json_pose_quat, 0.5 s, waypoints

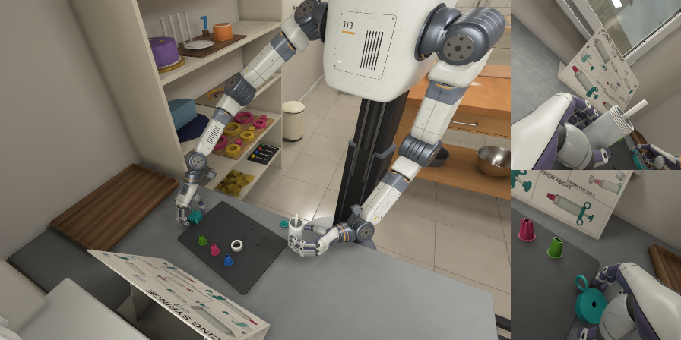R 629 -293 17, -3 17 -98, 98 20 1, 68, tips 15 5 124, 23 88 125, 6 88 125, -10 40 66, -22 39 60. L 438 64 80, 47 -88 0, -88 -47 -3, 36, tips 15 -20 124, 21 -71 125, 4 -71 125, -13 -72 121, -28 -69 109. Camera 840 399 787, -47 -61 -64, -76 65 -6
{"right": {"position": [0.629, -0.293, 0.017], "rotation": [0.065, -0.631, -0.771, -0.060], "gripper": 0.068, "thumb": [0.015, 0.005, 0.124], "index": [0.023, 0.088, 0.125], "middle": [0.006, 0.088, 0.125], "ring": [-0.010, 0.040, 0.066], "little": [-0.022, 0.039, 0.060]}, "left": {"position": [0.438, 0.064, 0.080], "rotation": [0.356, 0.602, -0.374, 0.609], "gripper": 0.036, "thumb": [0.015, -0.020, 0.124], "index": [0.021, -0.071, 0.125], "middle": [0.004, -0.071, 0.125], "ring": [-0.013, -0.072, 0.121], "little": [-0.028, -0.069, 0.109]}}

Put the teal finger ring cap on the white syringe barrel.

{"right": {"rotation": [0.065, -0.630, -0.771, -0.059], "gripper": 0.056, "thumb": [0.015, 0.011, 0.124], "index": [0.023, 0.081, 0.125], "middle": [0.006, 0.083, 0.125], "little": [-0.021, 0.039, 0.060]}, "left": {"gripper": 0.022, "thumb": [0.013, -0.052, 0.114], "index": [0.021, -0.055, 0.121], "middle": [0.004, -0.062, 0.122], "ring": [-0.012, -0.068, 0.120], "little": [-0.028, -0.067, 0.109]}}
